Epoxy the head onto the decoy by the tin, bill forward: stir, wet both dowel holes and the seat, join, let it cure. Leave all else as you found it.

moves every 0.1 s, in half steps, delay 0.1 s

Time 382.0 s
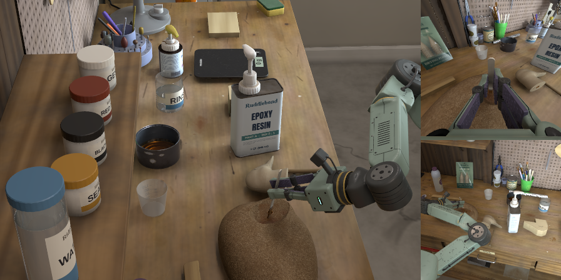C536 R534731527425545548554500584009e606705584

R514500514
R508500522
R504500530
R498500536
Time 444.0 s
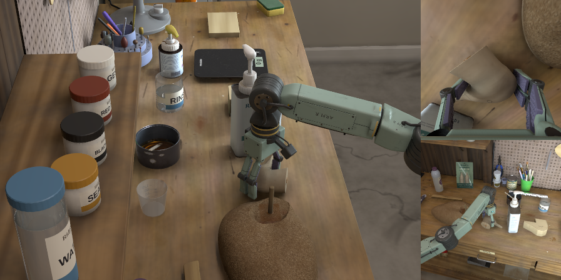C536 R529763574500600500430500429085e613717543

hold
hold
R500472500
R500444498500500504500
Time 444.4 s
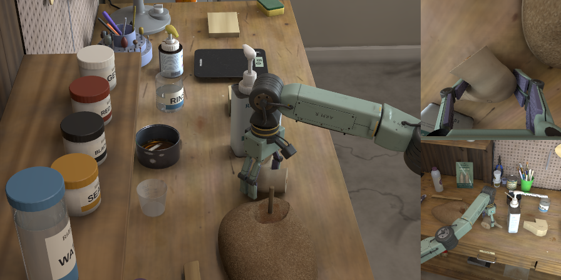C536 R530763574500600500430500429085e613717543

R496430492502502514500
R494430488502502524500
R494430482502504538500
R494432476502504546500
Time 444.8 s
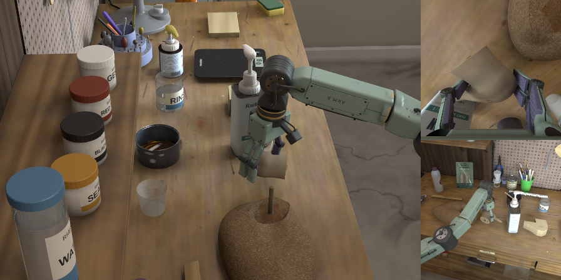C536 R528748572487599502429492430085e618711545

R498432474502504550500
R498432474500504550500
R500434474500504552500
R502438474500504552500
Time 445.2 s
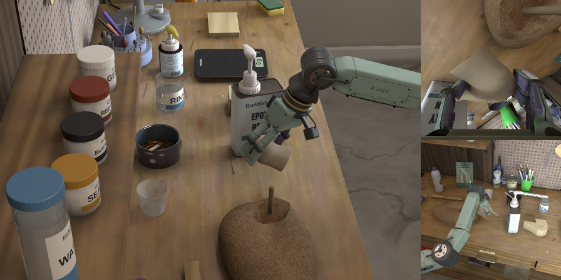C536 R528734566453588505434469432085e641707556

R502442470500504550500
R502446468500502550500
R502454462500502550500
R504462458500502552500
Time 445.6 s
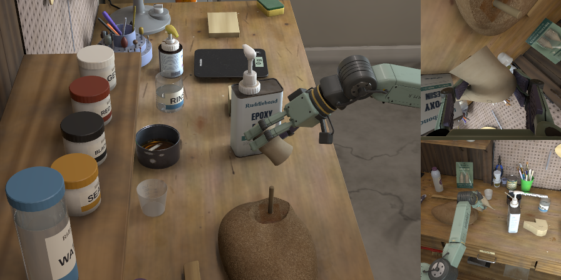C536 R528722560424565508448447433085e659710562

R502468452500502552500
R502476448500502550500e540564516
R502486444500500550500
R499492442500500550500
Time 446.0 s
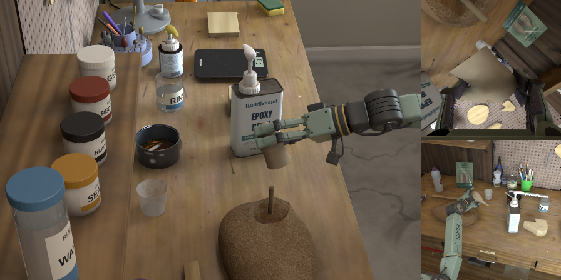C536 R529716549406533510469432434085e670719565

R500498444500500546500
R500504454500500538500
R502516472500500526500
R500524488500500512500
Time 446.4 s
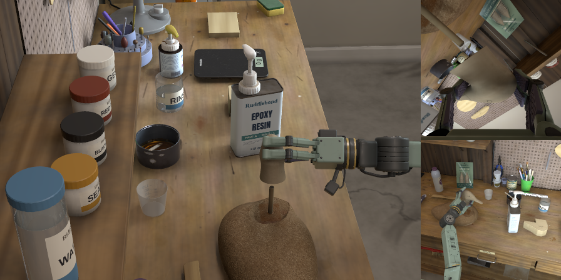C536 R529716538400503509492425434085e668746566

R500518498
hold
R500500500
hold
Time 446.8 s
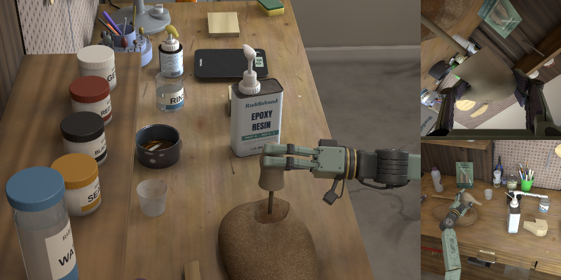C536 R529719537400499509494425434085e667754565

hold
hold
hold
R500502500
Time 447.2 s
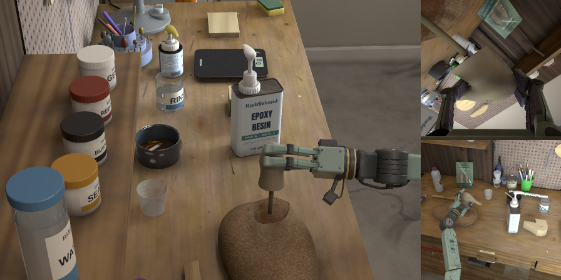C536 R529719537400500509494425434085e667754565

R502508500
R502510500
R500508500
R500506500
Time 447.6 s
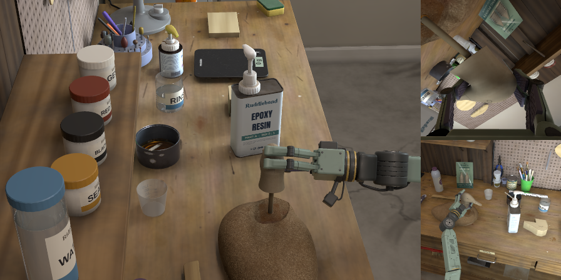C536 R529720537400499509494425434085e667755565

R500506498
R500504498
R498504496
R498504496
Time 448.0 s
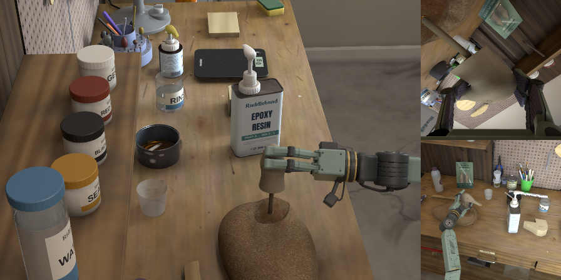C536 R530720537400499509494425434085e667756565

R500504496
R500502494
hold
R498504496
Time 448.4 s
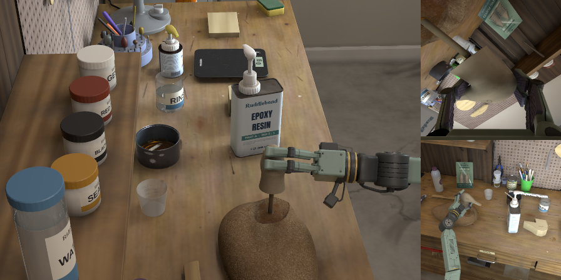C536 R530720536400499509494425434085e667756565

R500502496
R500502496
R500502496
R500500496
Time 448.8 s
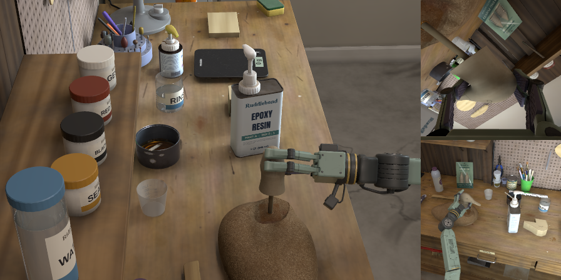C536 R529721536400500509494425434085e667756565

R500500496
R500502494506500502500
R500502492514500502500
R500500490520500500500
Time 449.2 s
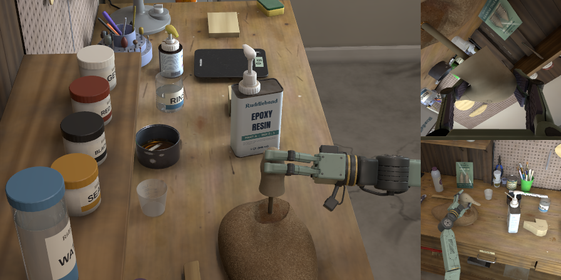C536 R530721535400499509495427431085e666757564

R500500490522500500500
R500502492524500502500
R500502496524500502500
R500502498518500500500
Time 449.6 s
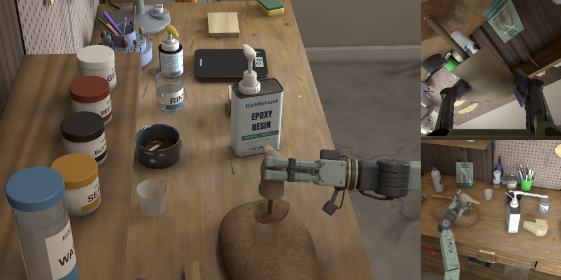C536 R529722533400496509495440420085e667755565

R502500500508500500500
hold
hold
hold
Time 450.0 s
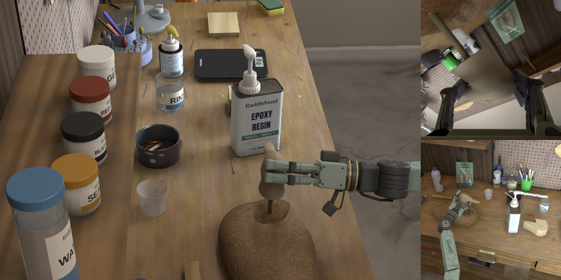C536 R530722533400496509495445417085e667754565

R500502500
R500508500e498516496
R500510500e496528494
R500510500e494530492
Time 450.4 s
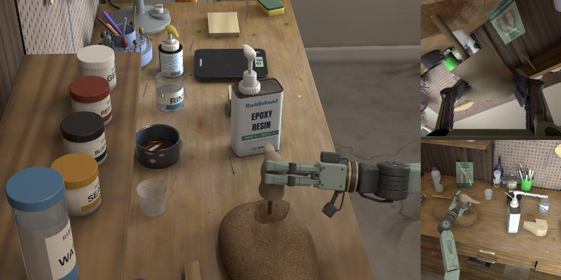C536 R530723533400496509495445417085e667755565

R500512500e496528492
R500512500e496528492
R500512500e496528492
R500510500e496526492
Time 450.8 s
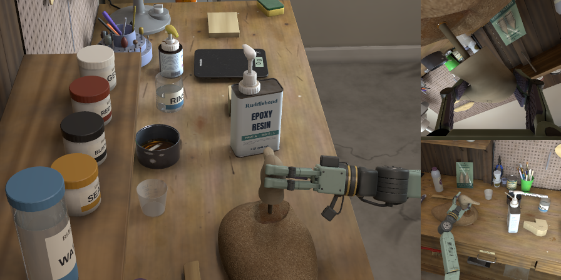C536 R530725533400496509495445417085e667762563

R500510498e496526490
R500512498e496528490
R500512500e496526490
R500512500e498526490
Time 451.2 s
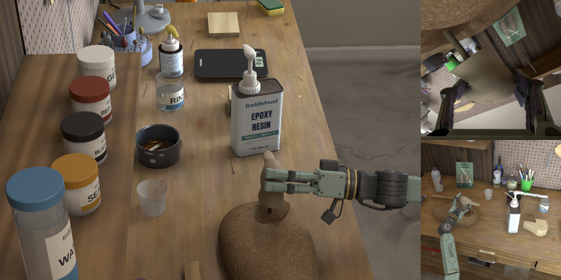C536 R530728533400496509495445417085e666767561

R500512500e496526488
R500512500e496528488
R500512500e496526488
R500510500e496524488
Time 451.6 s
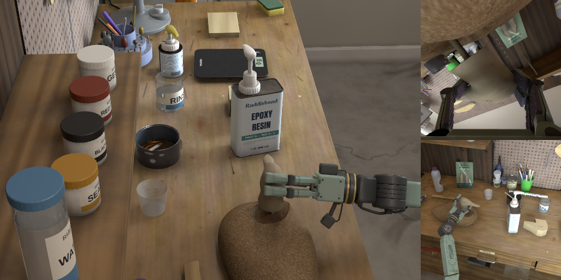C536 R530730533400496509495445417085e665773559

R500510500e496526486
R500512500e498522488
R500512500
R500510500
